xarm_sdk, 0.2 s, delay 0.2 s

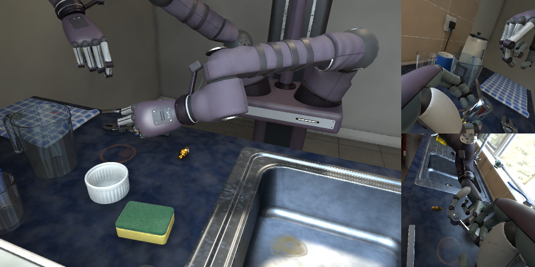R 624 -395 192, -7 8 -99, 50 87 3, 19, tips 15 17 122, 15 67 123, 7 35 80, -9 32 70, -22 31 63. L 657 -287 111, -44 -71 -55, -79 60 -14, 24, tips 14 -21 140, 24 -60 140, 6 -60 140, -9 -37 58, -23 -35 52. Camera 1180 80 433, -81 -31 -50, -37 93 1
right.set_servo_cartesian([624.4, -395.1, 192.3, 178.0, -5.9, 150.2])
right.set_gripper_position(140)
right.move_thumb(15.0, 16.9, 121.6)
right.move_index(15.1, 66.9, 122.8)
right.move_middle(6.7, 34.7, 79.6)
right.move_ring(-8.9, 32.0, 70.4)
right.move_little(-22.4, 31.5, 62.7)
left.set_servo_cartesian([656.6, -287.3, 111.0, -166.0, -55.6, -138.8])
left.set_gripper_position(179)
left.move_thumb(14.4, -21.1, 139.7)
left.move_index(23.7, -59.7, 140.5)
left.move_middle(5.8, -60.5, 140.3)
left.move_ring(-8.9, -36.6, 57.9)
left.move_little(-23.4, -35.4, 51.8)

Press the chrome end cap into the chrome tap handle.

right.set_servo_cartesian([623.7, -395.6, 192.1, 178.2, -5.9, 150.2])
right.set_gripper_position(139)
right.move_thumb(15.0, 16.7, 121.6)
right.move_index(15.3, 66.6, 122.1)
right.move_middle(6.7, 34.7, 79.7)
right.move_ring(-8.9, 32.5, 69.7)
right.move_little(-22.4, 32.0, 62.3)
left.set_servo_cartesian([677.9, -248.7, 98.4, -164.3, -36.6, -145.5])
left.set_gripper_position(68)
left.move_thumb(17.8, -52.2, 130.0)
left.move_index(20.7, -43.1, 134.0)
left.move_middle(5.2, -47.6, 134.6)
left.move_ring(-8.9, -36.7, 57.9)
left.move_little(-23.2, -34.9, 52.2)
